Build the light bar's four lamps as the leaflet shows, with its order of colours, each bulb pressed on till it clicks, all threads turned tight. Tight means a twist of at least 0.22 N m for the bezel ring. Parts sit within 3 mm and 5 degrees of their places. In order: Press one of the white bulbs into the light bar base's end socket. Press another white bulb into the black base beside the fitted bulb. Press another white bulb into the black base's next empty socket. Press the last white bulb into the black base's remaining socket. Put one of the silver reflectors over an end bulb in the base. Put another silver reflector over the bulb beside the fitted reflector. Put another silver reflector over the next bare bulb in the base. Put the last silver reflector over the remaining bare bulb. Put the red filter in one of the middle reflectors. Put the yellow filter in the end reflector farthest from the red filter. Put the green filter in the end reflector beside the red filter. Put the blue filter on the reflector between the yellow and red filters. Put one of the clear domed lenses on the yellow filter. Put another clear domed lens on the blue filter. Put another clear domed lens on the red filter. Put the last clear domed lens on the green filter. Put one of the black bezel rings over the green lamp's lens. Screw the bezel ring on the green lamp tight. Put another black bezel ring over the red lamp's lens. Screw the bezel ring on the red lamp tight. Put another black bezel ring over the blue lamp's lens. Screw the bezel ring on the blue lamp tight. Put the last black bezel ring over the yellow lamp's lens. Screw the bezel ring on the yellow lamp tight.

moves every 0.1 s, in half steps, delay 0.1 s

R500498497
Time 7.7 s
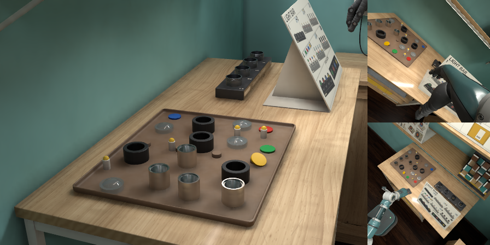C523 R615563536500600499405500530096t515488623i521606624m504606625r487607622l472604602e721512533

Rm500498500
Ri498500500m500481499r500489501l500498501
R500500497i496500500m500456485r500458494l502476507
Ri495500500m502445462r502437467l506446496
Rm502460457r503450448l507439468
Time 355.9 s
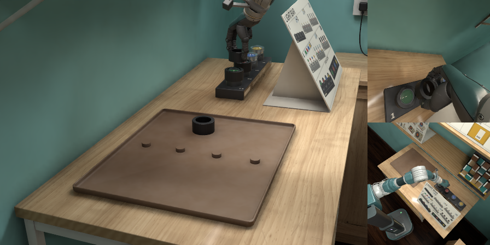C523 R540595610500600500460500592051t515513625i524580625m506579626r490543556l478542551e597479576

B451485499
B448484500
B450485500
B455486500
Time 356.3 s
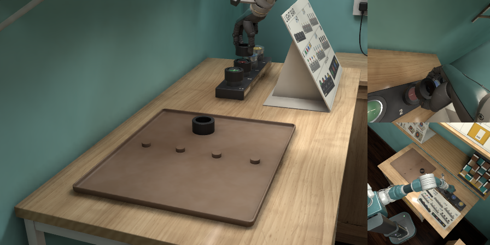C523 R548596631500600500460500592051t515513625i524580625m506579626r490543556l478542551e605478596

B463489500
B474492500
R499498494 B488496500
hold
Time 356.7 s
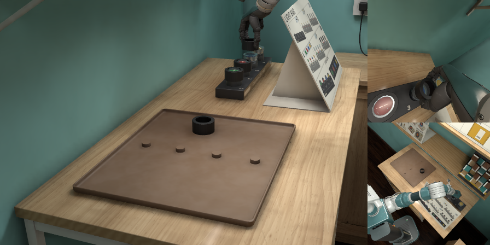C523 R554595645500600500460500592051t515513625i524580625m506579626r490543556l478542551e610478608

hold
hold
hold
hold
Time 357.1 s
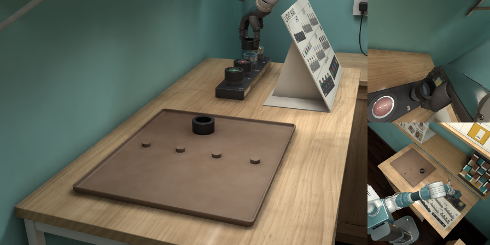C523 R553595644500600500460500592051t515513625i524580625m506579626r490543556l478542551e609478607

hold
hold
hold
R495512485515500494500t500523496i498489499m501489497
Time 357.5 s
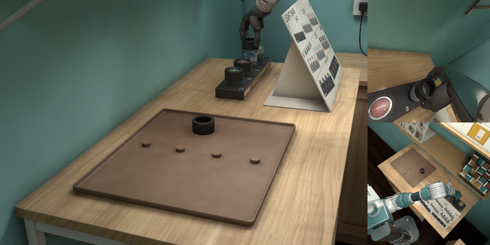C523 R554595645500600500460500592051t515513625i524580625m506579626r490543556l478542551e610478607

R491524475528500488500
R491524475530500489500
R496512486523500492500
R502504495
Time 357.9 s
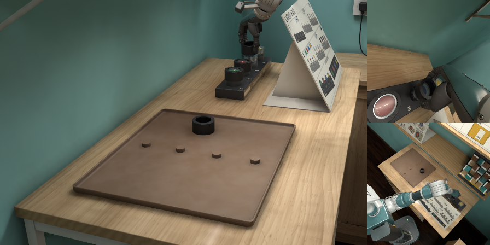C523 R553599642506598516460488591051t514514624i523580625m507579626r490543556l478542551e602483607

R505502502504500498500
R505500507
R504500505498500501500
R504502505491500504500
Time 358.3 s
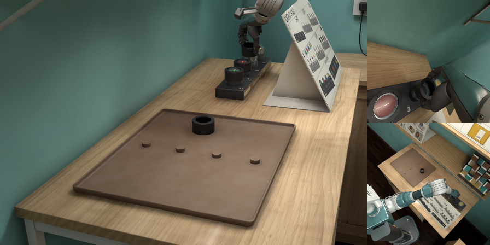C523 R553600643508598519460486590051t514514624i523580625m507579626r490543556l478542551e601484607

R504504505482500508500
R504508505474500511500t503523496m500488497
R504510505474500511500
R503506503483500507500
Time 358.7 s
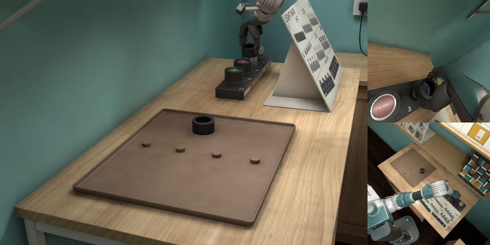C523 R553601644502600505460496592051t514514624i523580625m507579625r490543556l478542551e606483609

R502502499
R500500496498500501500
hold
hold
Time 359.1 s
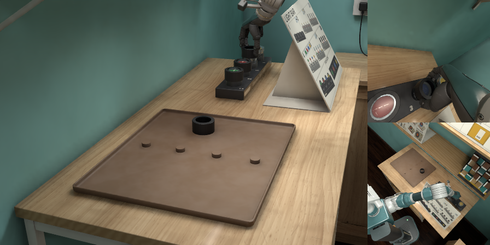C523 R553602644500600500460500592051t515513625i523580625m507579625r490543556l478542551e607483610

hold
hold
hold
R500500496
hold
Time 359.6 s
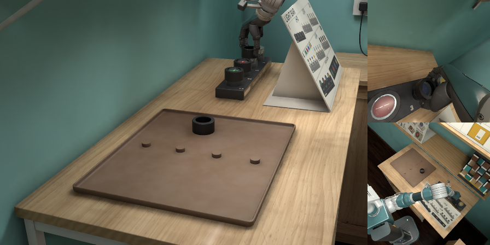C523 R553602644500600500460500592051t515513625i523580625m507579625r490543556l478542551e607483610

hold
hold
R503508497
R503514497
R501516497
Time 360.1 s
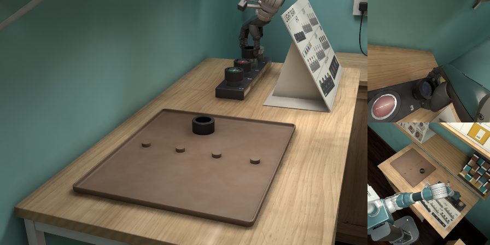C523 R554603644500600500460500592051t515514625i523580625m507579625r490543556l478542551e607485611

R501512497
R501508497
R501508497500506500500
R498506496500536500500
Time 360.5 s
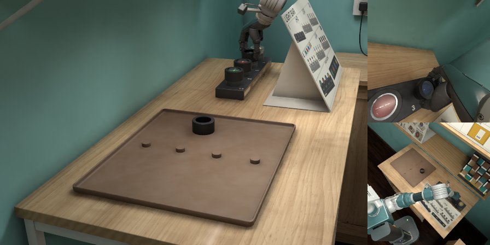C523 R554606644500600500461500592051t515514624i523580626m507579625r490543556l478542551e606486611

R500504496500570500500
R500504496500588500500
R500504496499592498500
R502504495499592498500
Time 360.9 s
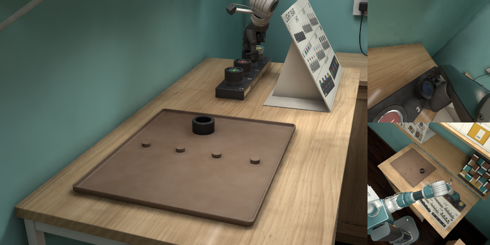C523 R554606644499600500508500600051t514514624i523580626m507579625r490543556l478542551e598490609

R502504495499592498500e469552505
R502504495500592500500
R502504495500586500500
R502504495499556498500
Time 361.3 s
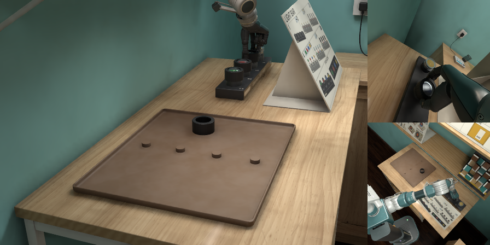C523 R554606644499600501567500574051t514513624i523580626m507579625r490543556l478542551e593499609

hold
hold
hold
Rt501512499i500495500m500494499
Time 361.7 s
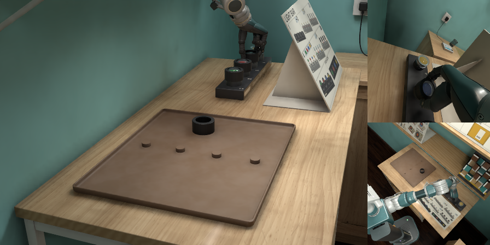C523 R554606644500600500578500562051t515513624i523580626m507579625r490543556l478542551e592500609

Rt499500500i500499500m500499500
Rt500499500i500501500m500501500
Rt500499500i499502500m500502500
Rt500499500i500502500m500502500
Rt500498500i500503500m500503500
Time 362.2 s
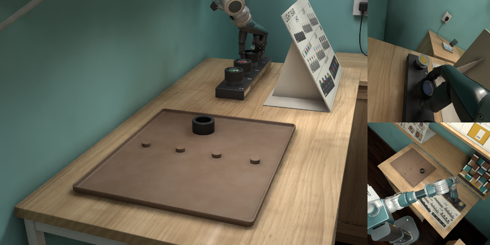C523 R554607643500600500578500562056t515511624i523583626m507582625r490543556l478542551e591501609

Rt500492500i500507500m500508500r500498504l501498502
Ri500507500m500508500l500499503
Rr500498507l501498506
Rm499502500
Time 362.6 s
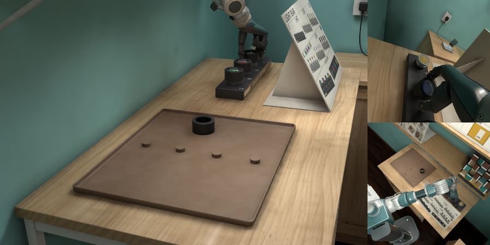C523 R554607643500600500578500562071t514504625i523590626m507590625r490541560l478540555e591501609

R502498499500478500500r500500504l500500503
R502498499501434502500r500500502l500500502
R503482497504424498500r500500502
R502456495508456494500
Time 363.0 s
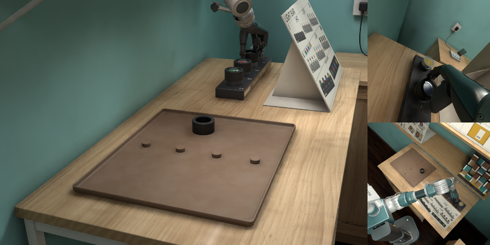C523 R554606644501600501553499585072t514503624i523590626m506590625r490541565l479539558e595495609

R502450504512488493500l500500501
R509470516514500492500
R510494518512500493500
R508508509
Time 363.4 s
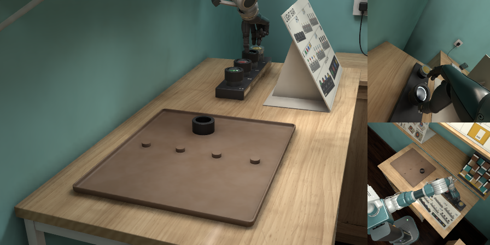C523 R555599647506599510548489587072t514503624i523590626m506590625r490541565l478539559e595491607

R499510507r500499501
R487506515500496500500t501500500
R480506524500494500500
R482506534500494500500t503502500
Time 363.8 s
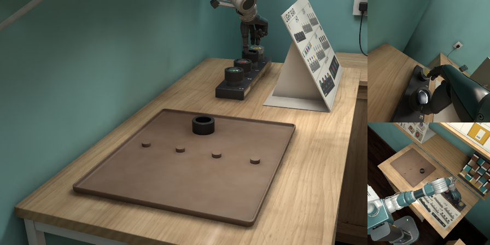C523 R553600650506599510545488588074t513501624i523590626m506590625r490540566l478539559e593493607

R494506537502494499500t504503501
R508504538502492499500t504506501
R522504532502492499500t501508501
R533504527502494499500t498510501
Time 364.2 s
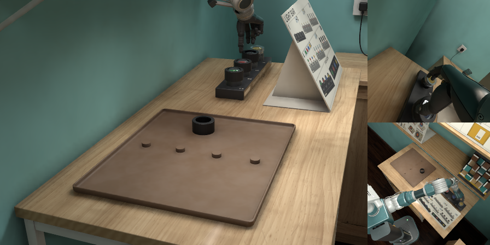C523 R552600657504599510541489590078t522497624i523590626m506590625r490540566l478539559e594494608

R541504515504492498500t494511501
R545502502504492498500e513490505
R542502486501492497500t488503500
R533502477499492498500t488497499
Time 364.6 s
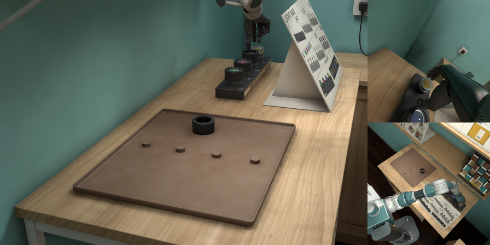C523 R560600660504599511538488592063t519512625i523590626m506590625r490540566l478539559e598491609

R523504468500490500500t490494499
R514504461500492500500t493492499
R501502458500492500500t497490500
R491500460500492500500t501489500
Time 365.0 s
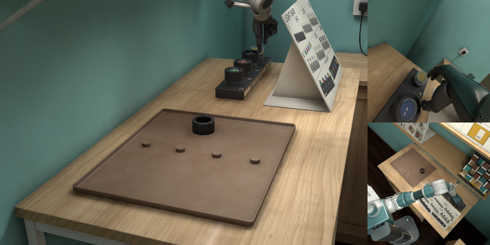C523 R563601653504599511532488594066t508509624i523590626m506590625r490540566l478539559e599487607

R480500463500492500500t503490500
R472502471500494500500t505492500
R465502480500494500500t506495500
R460500493502494499500t507497500
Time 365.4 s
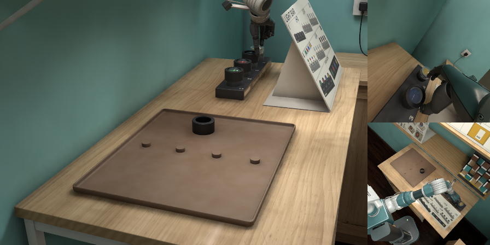C523 R558601647503599511527488596076t511499624i523590626m506590625r490540566l478539559e597488607

R463498505502494499500t506500500
R465500515500494500500t506503500
R474500526500494500500t504504500
R484500533501494502500t502505500
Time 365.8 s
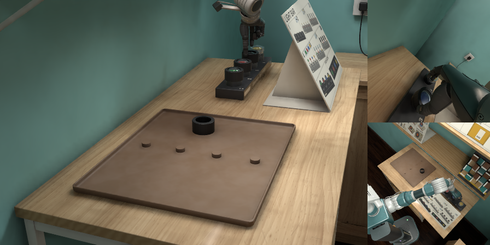C523 R550601650503599511522488597077t517498624i523590626m506590625r490540566l478539559e594491607

R494498537501492502500t501505501
R506498539500492500500t498506501
R520498535502494499500
R530500528502494499500t494507500
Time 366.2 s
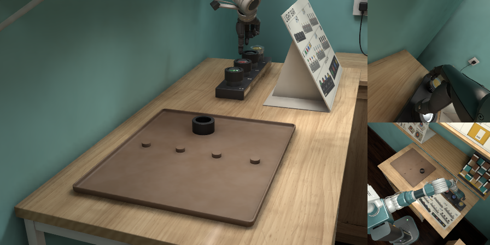C523 R549601657502599511518488598074t523501624i523590626m506590625r490540566l478539559e595492607

R538500516502492499500t490506500
R546500506502492499500
R544502492500490500500t486498500
R537502480500490500500t489494499
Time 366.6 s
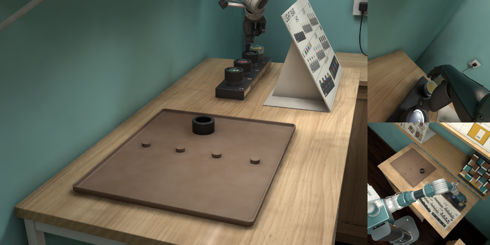C523 R557601661501599512514488598063t517512625i523590626m506590625r490540566l478539559e598488608

R528504468499492498500t492492499
R518504462499492498500t495489499
R506502458500492500500t499489500
R495500459500494500500t502490500
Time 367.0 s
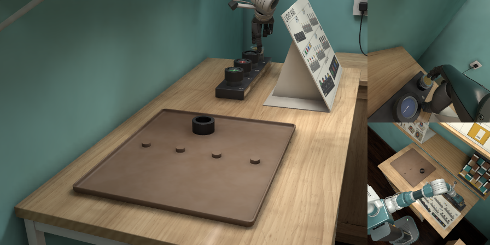C523 R561601654501599512508488599069t507506624i523590626m506590625r490540566l478539559e599486607

R483500462500494500500t505492500
R475500467500494500500t507495500
R468500477500494500500t508498500
R465500489500494500500t506500501
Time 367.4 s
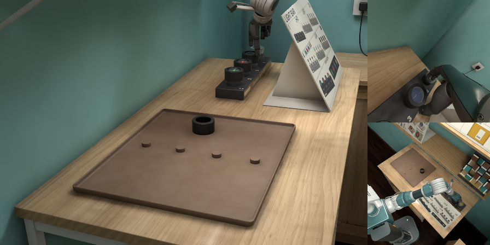C523 R556602648500599512503488599077t512498624i523590626m506590625r490540566l478539559e598486606

R463500501500492500500t505502501
R464500511500492500500t504504501
R470500522503494501500t503506501
R478500529503494501500t501507500
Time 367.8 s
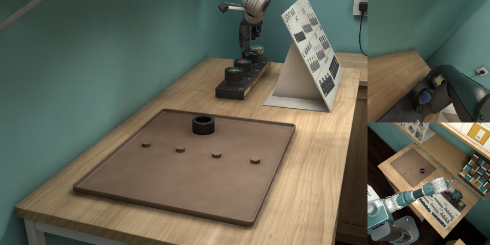C523 R548602650500599512498488599078t517497624i523590626m506590625r490540566l478539559e596489606

R491498534500494500500t500508500
R502498539500494500500t498508500
R516498537500492500500t496507500
R526500530502492499500t493506500
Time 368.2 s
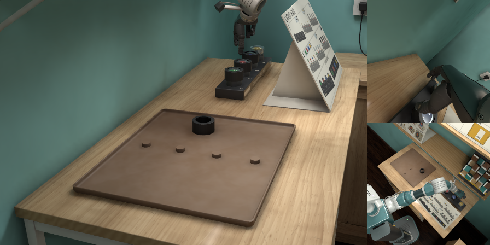C523 R546602657499599511493489599072t523503624i523590626m506590625r490540566l478539559e596490607

R537500521502492499500t490505501
R543500509502492499500t487500500
R544502496500492500500t487495500
R538502483500492500500t491491499
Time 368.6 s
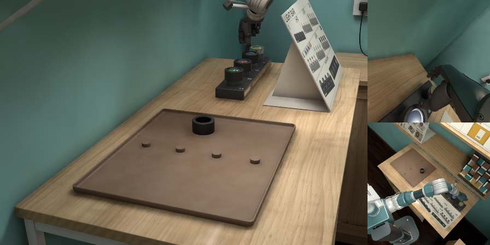C523 R554601661498599512489488599062t514513624i523590626m506590625r490540566l478539559e599487608

R529504472500492500500t494489499
R521504463500492500500t498488499
R510502458500492500500t502489500
R499500457500492500500t505491500
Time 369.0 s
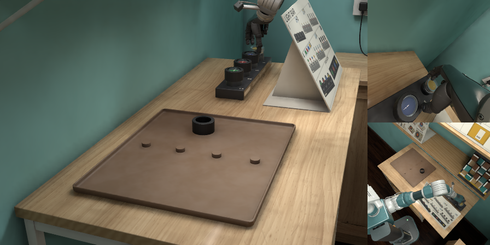C523 R558602655498599512483488598071t507504624i523590626m506590625r490540566l478539559e602485608

R489500459500494500500t507494500
R479500466500494500500t508496500
R477494477500494500500t508499501
R485478491500494500500t507502501
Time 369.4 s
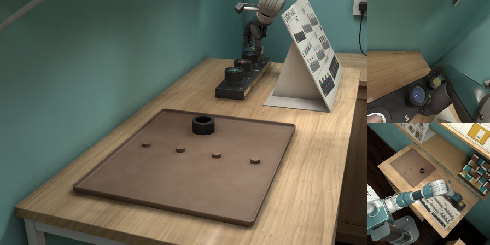C523 R554602648497599512478488597078t514497624i523590626m506590625r490540566l478539559e601485607

R495478489493494499500t504504501
R501498478481494495500t501504500
R500512474478494494500t498504500
R497508484
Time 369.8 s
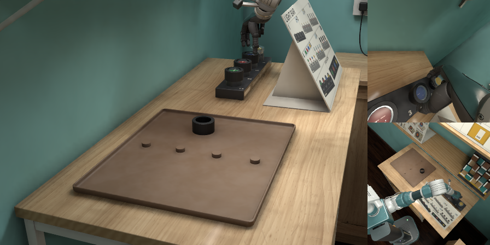C523 R554601644499600502474498597073t517502624i523590626m506590625r490540566l478539559e603482606

hold
hold
hold
hold
R504504498
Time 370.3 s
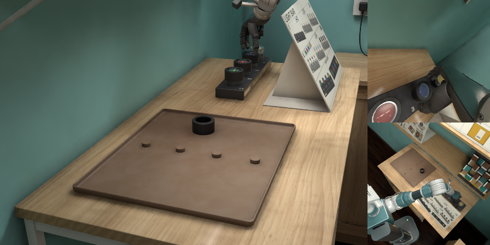C523 R553601644500600500473500596072t515503624i523590626m506590625r490540566l478539559e602482606

R504510500
R502520499
R502526499
R501524497
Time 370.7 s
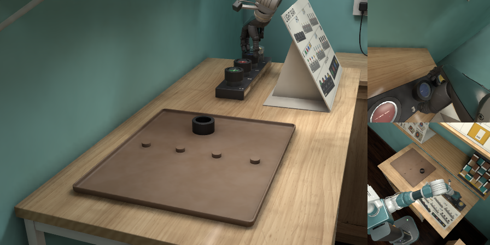C523 R554605644500600500473500596072t515503624i523590626m506590625r490540566l478539559e601485607

R501516497500500500500
hold
hold
hold
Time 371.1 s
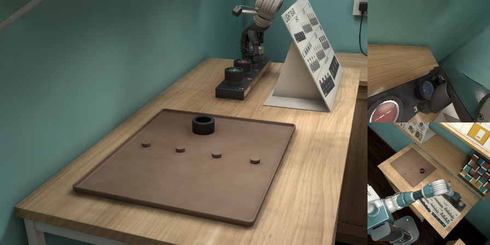C523 R554607644500600500473500596072t515503624i523590626m506590625r490540566l478539559e600486608

R501500497
Rt500503500i500499500m500497500
Rt500505500i500496500m500495500
Rm500495500
Rt500505500i500496500m500495500
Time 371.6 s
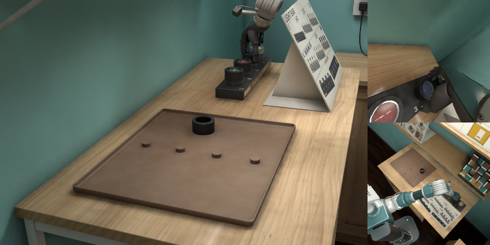C523 R554607644500600500473500596065t516507624i523587626m506586625r490540566l478539559e600486608

Rt499505500i500496500m500495500
Ri500496500m500495500
Rt500504500i500496500m500495500
Rt500499500i500496500m500495500
Ri500496500m501500500
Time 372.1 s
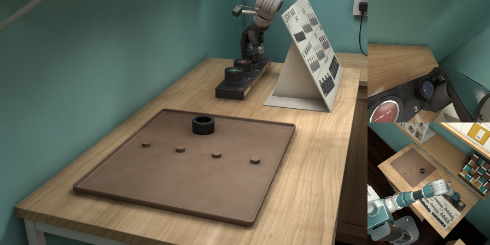C523 R554607644500600500474500596055t515510624i523581626m506580626r490540566l478539559e600486608

Ri500495500m500501500
Rt500502500i500500499m500499500
Rt500506500i500498500m500496499r500501499l501500499
Rt501511499i500496499m500494498r500500497l501500497
Ri500495500m500494499
R501498497500506500500t500510499i500494499m500493499r500500497
R502498499500542500500r500500497l500500498
